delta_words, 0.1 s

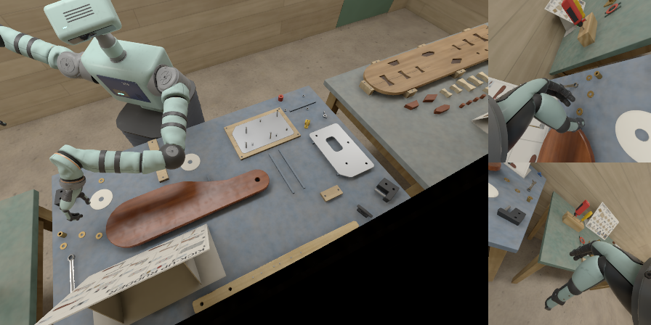R -958 653 536, 0 100 0, -9 0 -100, 81, tips 13 -10 103, 18 89 104, 3 90 105. L -572 734 269, 1 100 1, 34 -1 94, 34, tips 13 -16 104, 20 -62 105, 5 -63 105. Base. Camera 845, -2 85 52, 100 3 0

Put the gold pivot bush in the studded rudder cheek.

R right 0 tipaway 0t500500500i500500500m500500500 L left 47 down 7 near 21 tipnear 1 cw 1 open 1t500500500i500500500m500500500
